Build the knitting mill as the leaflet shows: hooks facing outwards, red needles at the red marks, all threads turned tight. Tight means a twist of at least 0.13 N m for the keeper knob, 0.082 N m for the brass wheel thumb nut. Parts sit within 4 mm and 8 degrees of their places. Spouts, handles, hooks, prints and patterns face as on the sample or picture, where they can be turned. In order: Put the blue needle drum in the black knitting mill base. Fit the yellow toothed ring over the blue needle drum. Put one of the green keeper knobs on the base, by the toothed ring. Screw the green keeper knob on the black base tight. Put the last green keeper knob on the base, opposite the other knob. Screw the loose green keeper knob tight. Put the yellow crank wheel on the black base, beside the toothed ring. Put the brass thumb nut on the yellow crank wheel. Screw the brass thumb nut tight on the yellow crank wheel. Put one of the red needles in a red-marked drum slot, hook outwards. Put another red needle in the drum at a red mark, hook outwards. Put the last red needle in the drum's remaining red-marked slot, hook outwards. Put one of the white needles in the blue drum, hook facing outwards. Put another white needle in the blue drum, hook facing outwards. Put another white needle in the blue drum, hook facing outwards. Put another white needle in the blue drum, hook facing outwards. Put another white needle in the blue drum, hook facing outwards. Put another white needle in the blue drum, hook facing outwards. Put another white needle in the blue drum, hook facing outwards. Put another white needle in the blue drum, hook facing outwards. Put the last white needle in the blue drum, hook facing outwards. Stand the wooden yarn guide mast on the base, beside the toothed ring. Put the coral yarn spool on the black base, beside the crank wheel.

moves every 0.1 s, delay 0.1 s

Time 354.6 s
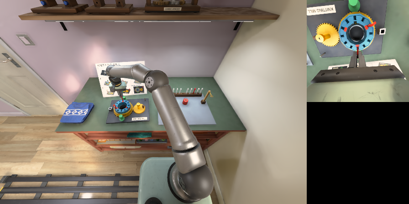C550 R434650390500600500400500493004e501567335 E500550

hold
hold
R500501500499500500510
R500501500499500500508
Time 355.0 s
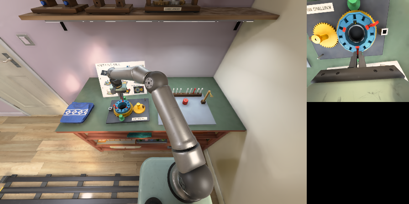C550 R434653390500600500400500493004e501569336 E500550

R500500500500500500500
hold
R500498500
R500489500
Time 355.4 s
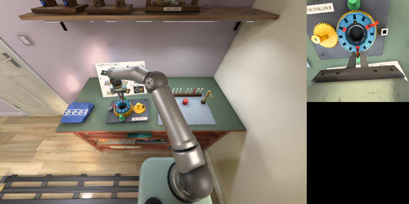C550 R434653390500600500400500493012e501569336 E500550

R502477500500501500500
R512465502500507500500
R524460505500514500500
R538472507500522500500
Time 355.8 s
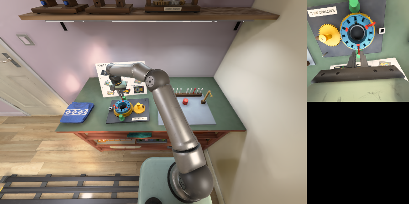C550 R436644391500600500400500497012e503564334 E500550

R549489509500529500500
R554498510500531500500
R553499510500531500500
R553500510499531500500
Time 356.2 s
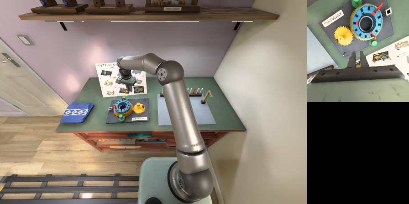C550 R455636395500600500407500536012e515553330 E500550

R553500510499531500500
R553499510500531500500
R552499509500531500500
R553500509500531500500
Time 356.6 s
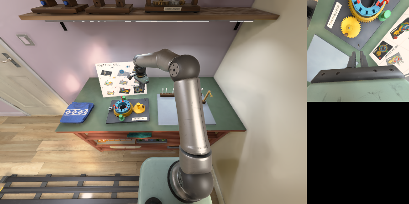C550 R479636399499600500434500575012e525547327 E500550

R554500510500531499500
R553500510500531499500
R553500510500531500505
R553500510500531500500
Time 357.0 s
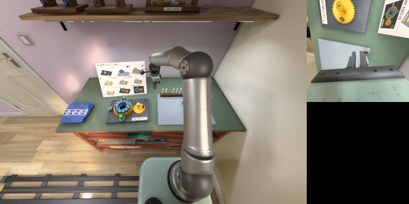C550 R502636403500600500477500597012e533544325 E500550

R553500510500531500500
R553500510500531500500
R553500510500531500500
R553500510500531500500
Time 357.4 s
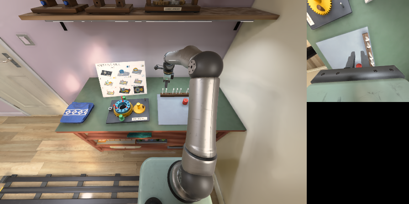C550 R526636408499600500525500597017e540544325 E500550

R553500509500531500500
R553499510500531500500
R553500510500531500500
R552500510500531500500
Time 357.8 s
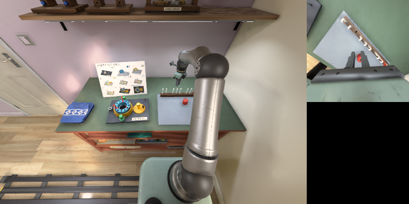C550 R549636412499600501567500574017e546547327 E500550

R553500510500531499500
R553500510500531499500
R552502510500530500500
R549509509500528500500
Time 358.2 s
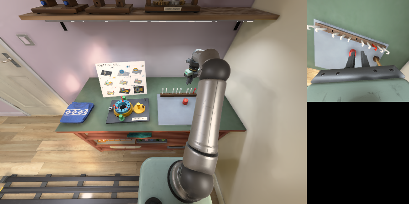C550 R573636417500600500594500535017e553554331 E500550

R542518507500524500500
R525522504500515500500
R510522502500506500500
R502514501
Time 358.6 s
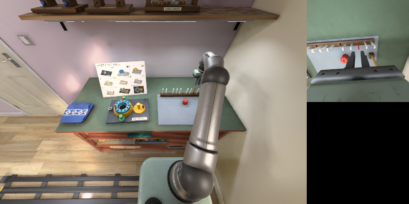C550 R590642420500600500600500501017e560564337 E500550

hold
hold
hold
R499506500500499500500
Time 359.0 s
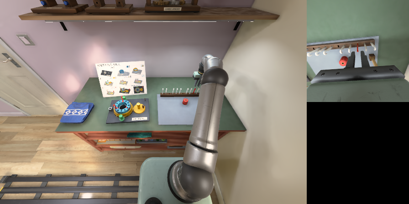C550 R591646420500600500600500500017e561565338 E500550

R499513501500498500500
R499519501500498500500
R499520500
R500518500
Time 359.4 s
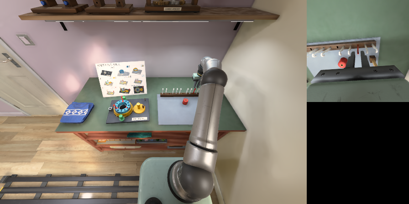C550 R590651420500600500600500502017e561567338 E500550

R500514500
R500508500
hold
hold
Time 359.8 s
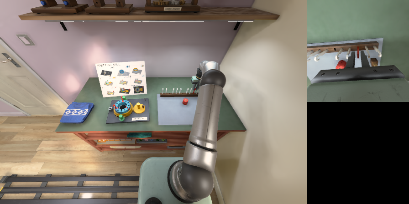C550 R590657420500600500600500502017e561569340 E500550

R500500500500500500483
hold
hold
hold
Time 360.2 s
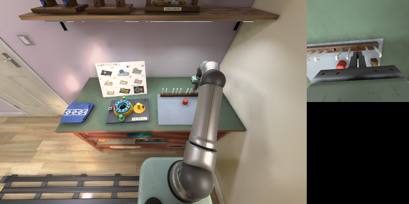C550 R590657420500600500600500502004e561569340 E500550

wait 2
R500488500
R500475500
R499459500
R497450499500499500500
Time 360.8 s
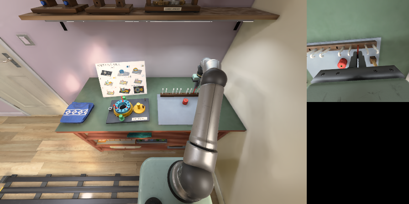C550 R590650420500600500600500502004e561567339 E500550

R486446495500496500500
R473451491500494500500
R459466486500491500500
R449481483500489500500
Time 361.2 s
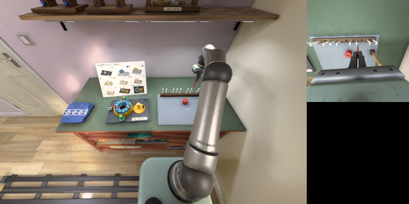C550 R582628418500600501600500509004e557557333 E500550

R444493481499488500500
R442500481499487500500
R442502481500487500500
R443502481500488500500
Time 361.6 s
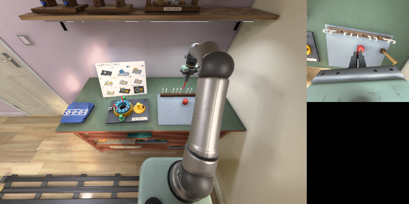C550 R557625409500600501596500528004e546543323 E500550

R443502480500488500500
R443502481499488500500
R442501481499487500500
R442502481500487500500
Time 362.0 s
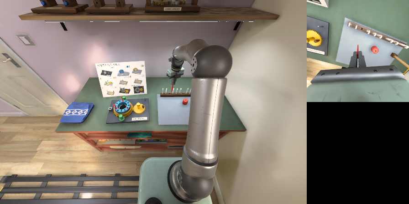C550 R532626401500600500589499545004e537536316 E500550

R442502480500487500500
R443502481500488501500
R443502482500488501500
R443502480500487500500
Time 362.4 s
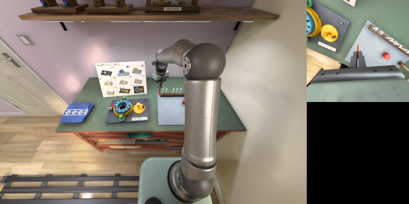C550 R506627392500600501579500562004e529533311 E500550

R442502480500487500500
R442502481500487500500
R442502481500487500500
R442502481500488500500
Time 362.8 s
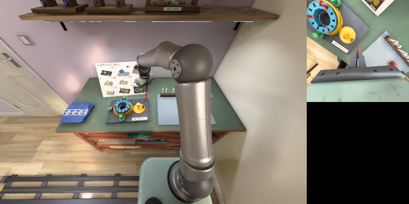C550 R481628383500600501565499576004e521533309 E500550

R443502481500488501500
R444503481499488501500
R450511483500489500500
R458519486500491500500
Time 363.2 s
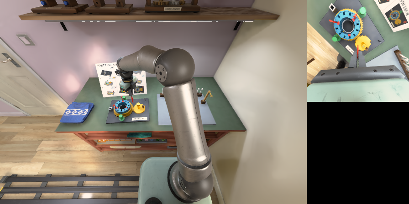C550 R456629375500600500550500587004e511536310 E500550

R475523492500494500500
R490522497
R498513499
R500504500
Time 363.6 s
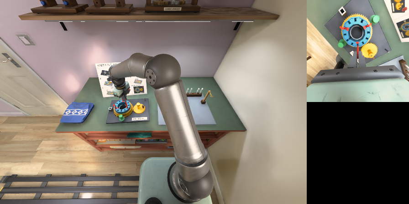C550 R446638371500600500543500590004e504541313 E500550

hold
hold
R501504500
R501507499
R501511500
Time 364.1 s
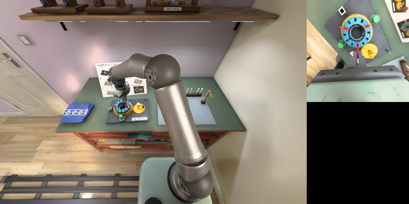C550 R447639371500600500543500590004e504541314 E500550

R500515500
R500521500
R500524500
R500521500
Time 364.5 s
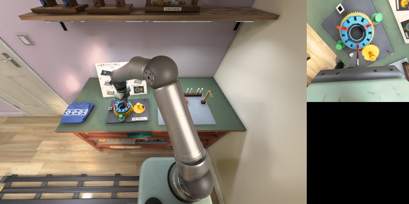C550 R447646371500600500543500590004e503543316 E500550

R500517500
R500509500
hold
hold
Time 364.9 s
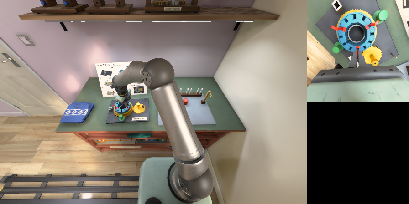C550 R447653371500600500543500590004e501546318 E500550

hold
hold
R500501500500500500510
R500501500500500500508
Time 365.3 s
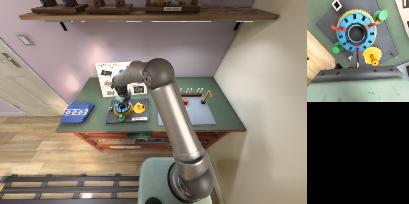C550 R447653371500600501543499590004e501546318 E500550

hold
hold
R500495500
R500485500
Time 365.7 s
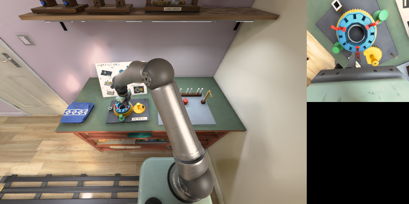C550 R447653371500600501543499590012e501546318 E500550

R504473502500502500500
R514462509500506500500
R526463518500511500500
R540477527500517500500
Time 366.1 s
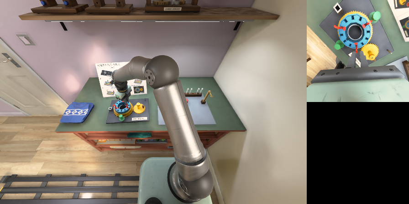C550 R450642373500600501547499588012e505542315 E500550

R549492532499521500500
R552499534499522500500
R552500534500522500505
R552500535500522500500
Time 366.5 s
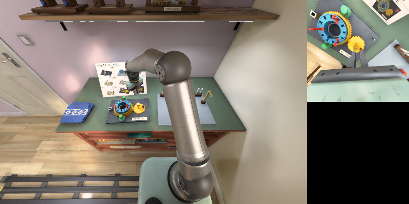C550 R469636386500600500571500571012e513540316 E500550

R552500535500522500500
R552500534500522500500
R551500534500522500500
R552500535500522500500
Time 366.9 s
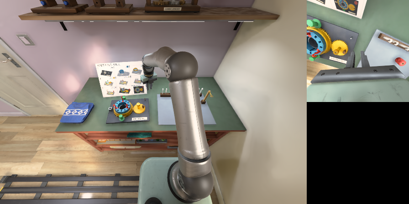C550 R492636401500600500590500543017e520543322 E500550

R550504533500521500500
R544511529501518500500
R534519523501514499500
R519523512500508499500
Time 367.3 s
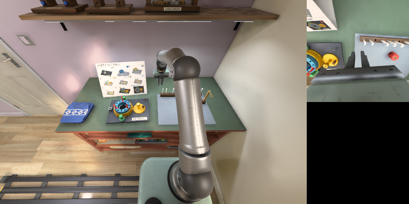C550 R513638416499600500599501513017e526551331 E500550

R506520504500503500500
R500510501
hold
hold
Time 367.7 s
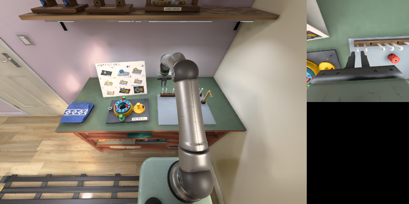C550 R519646419500600500600500506017e528556335 E500550

hold
R500507500500502500500
R500513500500503500500
R500518500500503500500
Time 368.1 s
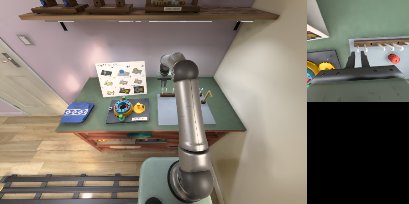C550 R518647419500600500600500504017e527556335 E500550

R501519500
R501518500500501500500
R500514500
R500507500
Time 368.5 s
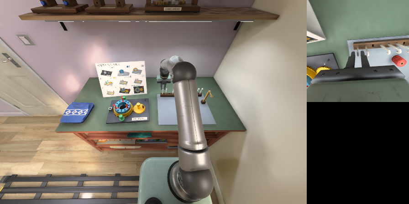C550 R519655419500600500600500501017e527559337 E500550

hold
hold
R500500500500500500483
hold
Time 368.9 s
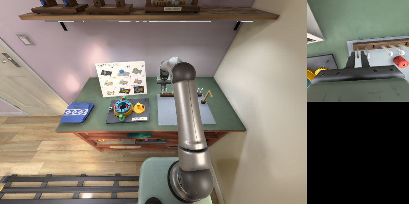C550 R519657419500600500600500501017e527560338 E500550

hold
hold
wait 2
R500489500
R499476500
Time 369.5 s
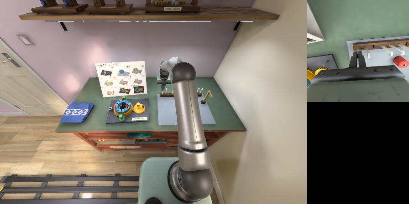C550 R519657419500600500600500501004e527560338 E500550

R495460498500502500500
R488451495500505500500
R472457488500512500500
R457471481500519500500
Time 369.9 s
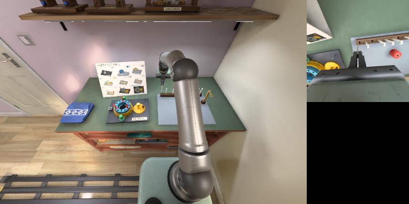C550 R515639418500600501600500495004e526554333 E500550

R448485477499523500500
R446492476499524500500
R444497476500525500500
R443497475500525500500
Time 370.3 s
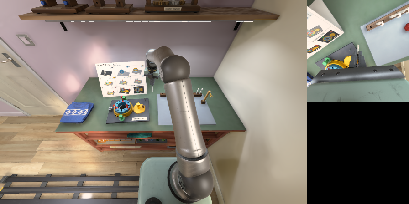C550 R492632408500600500592500461004e515547325 E500550

R444497475500525500500
R445498476500525500500
R444497476500525500500
R444497475500525500500
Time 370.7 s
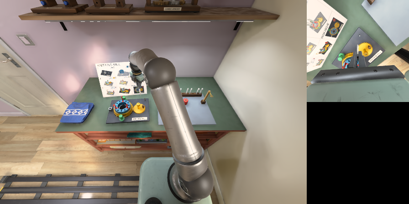C550 R467631397500600500571500429004e502545318 E500550

R444497475500525500500
R444497476500525501500
R445498476500525500500
R445499476500525500500
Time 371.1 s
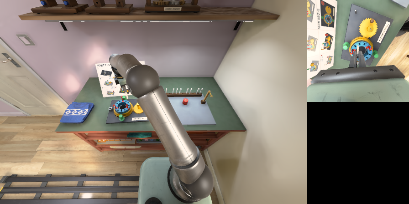C550 R442630386500600500539500408004e490548312 E500550

R450506478500522500500
R459515482500519501500
R475521489500512501500
R490521496
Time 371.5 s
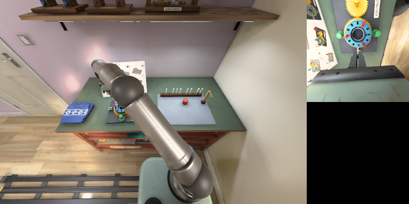C550 R423634376500600500509500400004e478554308 E500550

R498514500500501500500
hold
hold
hold
R500503500
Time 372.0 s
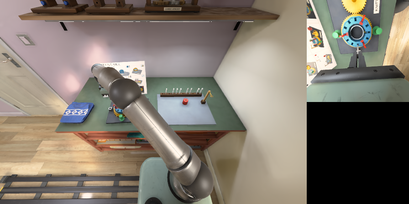C550 R421639376500600500507500400004e476557308 E500550

R500507499
R500512499
R500515500
R500520500
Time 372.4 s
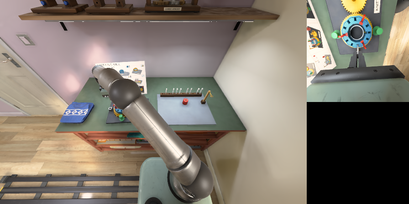C550 R421642376500600500507500400004e475557308 E500550

R500524500
R500521500
R500516500
R500509500
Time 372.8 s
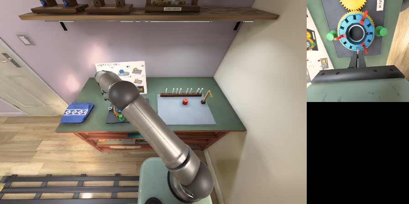C550 R421651376500600500507500400004e474561309 E500550

hold
hold
hold
R500500500500500500510
R500500500500500500508
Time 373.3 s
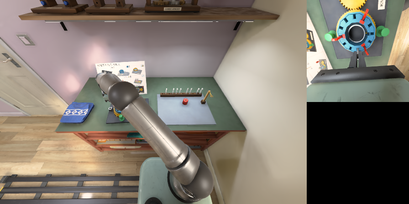C550 R421653376500600500507500400004e473561310 E500550

hold
R500500500
R500497500
R500486500
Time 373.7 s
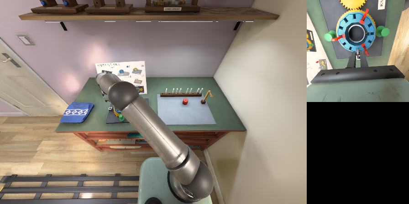C550 R421653376500600500507500400012e473561310 E500550

R504474502500499500500
R514463506500494500500
R528462512500488500500
R543475518500482500500
